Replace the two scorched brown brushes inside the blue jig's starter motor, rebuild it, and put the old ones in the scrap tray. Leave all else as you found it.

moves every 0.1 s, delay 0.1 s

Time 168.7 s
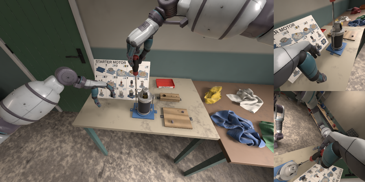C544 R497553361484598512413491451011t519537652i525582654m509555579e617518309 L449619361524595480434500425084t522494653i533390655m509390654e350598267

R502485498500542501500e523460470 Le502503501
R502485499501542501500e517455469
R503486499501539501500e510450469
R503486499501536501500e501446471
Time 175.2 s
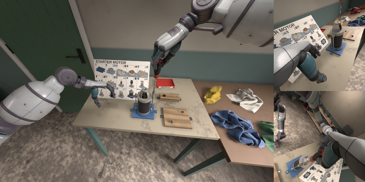C544 R524557358481598512412489454010t516537652i525582654m509555579e636519293 L449619361523595480434500425084t522494653i533390655m509390654e351599267

R501492499500502499500
R500490500500518499500
R499493500500537499500e521480470
R499497499501545500500e523474464
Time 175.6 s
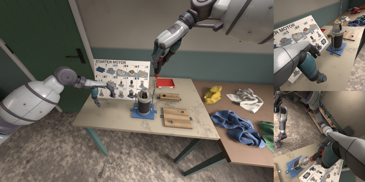C544 R524554359483598512409490460011t517537652i525581654m509555579e636517292 L449619361524595480434500425084t522494653i533390655m509390654e350599267

R499496498502541501500
R498498499501537501500e511473474
R498499501501535501500
R498500501501533501500e498462481
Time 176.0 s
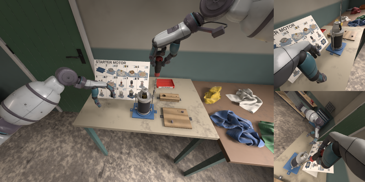C544 R523554359495598519403490522011t517537652i525581654m509555579e643503279 L449619361524595480434500425084t522494653i533390655m509390654e350599268

R498499500501532500500t509540483
R498498500501532500500e490468493
R498499500502532500500e492488503
R499500501501534500500e493506514
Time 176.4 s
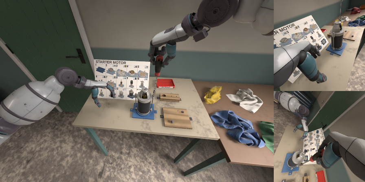C544 R523554359503598519422490562010t516537652i525581654m509555579e640492276 L449619361524595480434500425084t522494653i533390655m509390654e351599268

R499500503501537500500e488516526
R498500503501539499500e480513533
R497500502501544499500
R496499502501549499500e453476536
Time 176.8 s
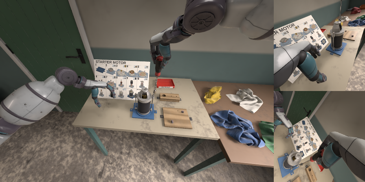C544 R523555359512598515463490593010t516537652i525581654m509555579e632495287 L449619361523595480434500425084t522494653i533390655m509390654e350599267

R496498503501553498500e439467538
R497499503501555498500e434469537
R498501503501557498500e430470533
R500500503500559498500e426464524
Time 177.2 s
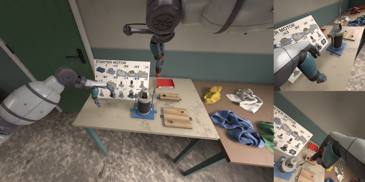C544 R523555360518598504526491596010t516537652i525581654m509555579e616487298 L449619361523595480434500425084t522494653i533390655m509390654e351599268

R500499503500561498500e422457514
R500498503500561498500e425461508
R500498502500561498500e437477509
R502499502500561498500e455497513
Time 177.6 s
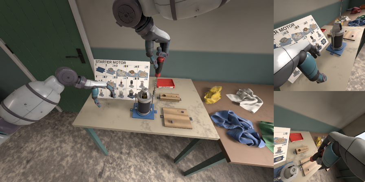C544 R523556361514598487593491535010t516537652i525581654m509555579e582471305 L449619361523595480434500425084t522494653i533390655m509390654e351599268

R503500503499562499500
R504501503499561500500e483512513
R503500502499550500500e490506507
R501498500499528499500
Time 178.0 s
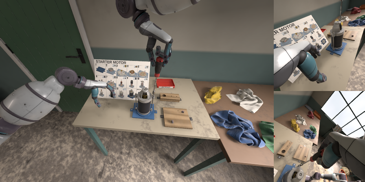C544 R523556361501598480592491462010t516537652i525581654m509555579e575473309 L449619361523595480434500425084t522494653i533390655m509390654e351599267

hold
hold
R500500500
hold
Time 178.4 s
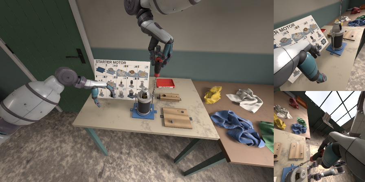C544 R523556361497598479580490440010t516537652i525581654m509555579e574474310 L449619361524595480434500425084t522494653i533390655m509390654e351599268

hold
hold
hold
hold
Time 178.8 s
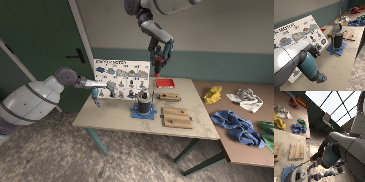C544 R523556361497598479580490441010t516537652i525581654m509555579e573474310 L449619361524595480434500425084t522494653i533390655m509390654e350599267

R500503500
R500506501499500500500
R500508501
R499508501499497500500
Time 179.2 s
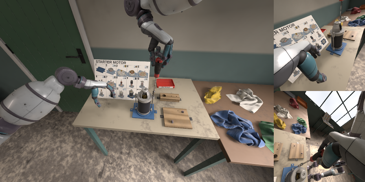C544 R523557361497598479580489441010t516537652i525581654m509555579e573475311 L449619361524595480434500425084t522494653i533390655m509390654e351599267

R499506500500477500500
R498506499500454500500e501490493
R496505498500441500500e507485488
R496505497500439500500e517484484
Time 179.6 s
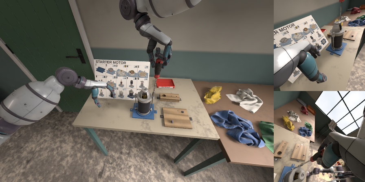C544 R523558362506598479597490477010t515538651i525581654m509555579e574472309 L449619361524595480434500425084t522494653i533390655m509390654e351599268

R498505497500438500500e528486481
R500504497501438500500e540489478
R501504496501438500500e550493475
R501504496500439501500e561500472
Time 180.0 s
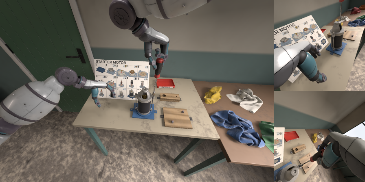C544 R523558361519598489586489550010t514538651i525581654m509555579e583468303 L449619361524595480434501425084t522494653i533390655m509390654e351599268

R502504496500439501500e570510469
R502504496500439501500e577521467
R503504496500441501500e577531466
R504503497500444501500e572536465
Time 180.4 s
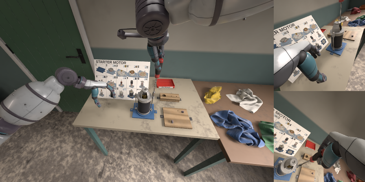C544 R522559360520598508509490599010t515538652i525581654m509555579e616474288 L449619361524595480434501424084t522494653i533390655m509390654e351599268

R503500497501451502500e560535468
R502499497501458502500
R501499497500463501500
R502501499499465501500e526522484
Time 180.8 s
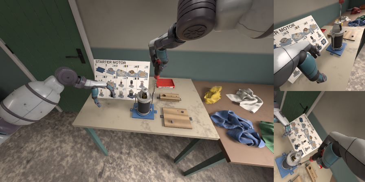C544 R523559359512598518452489587010t515538652i525581654m509555579e631483279 L449619361524595480434501424084t522494653i533390655m509390654e350599267

R502501500499467501500
R502500500500468501500e521538498
R502499500500469501500e520553507
R503501500499469501500
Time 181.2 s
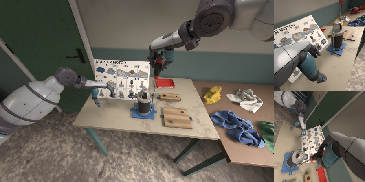C544 R523558359502598522418489556010t516537652i525581654m509555579e641493275 L449619361524595480434500425084t522494653i533390655m509390654e351599267

R503500501499468501500
R502500500499467501500
R501500500499466500500
R501500500499463500500
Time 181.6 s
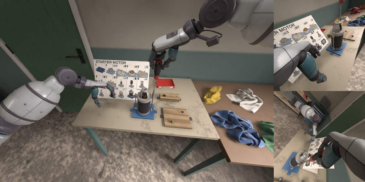C544 R523558359492598520402489516010t516537652i525581654m509555579e644511280 L449619361523595480434500425084t522494653i533390655m509390654e350599267

R502500501499457500500e479524533
R502500501499456500500
R500499501499470500500
R499498501
